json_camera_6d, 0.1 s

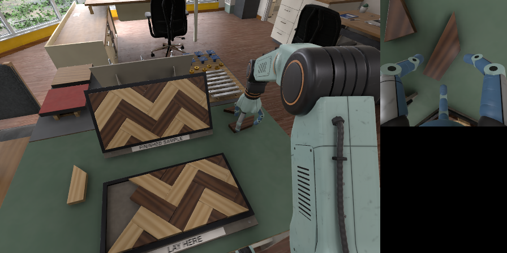R 237 -22 789, 1 66 76, 41 69 -60, 89, tips 0 -52 147, 46 26 147, -46 26 146. Base. Camera 601, 0 -69 -72
{"arm": {"position": [0.237, -0.022, 0.789], "rotation": [0.912, -0.317, 0.261, 0.410, 0.686, -0.601], "gripper": 0.089, "thumb": [0.000, -0.052, 0.147], "index": [0.046, 0.026, 0.147], "middle": [-0.046, 0.026, 0.146]}, "base": [0.000, 0.000, 0.000]}

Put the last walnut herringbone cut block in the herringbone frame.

{"arm": {"position": [0.237, -0.018, 0.795], "rotation": [0.910, -0.316, 0.268, 0.414, 0.683, -0.601], "gripper": 0.080, "thumb": [0.000, -0.047, 0.147], "index": [0.042, 0.024, 0.147], "middle": [-0.041, 0.024, 0.146]}, "base": [0.000, 0.000, 0.000]}
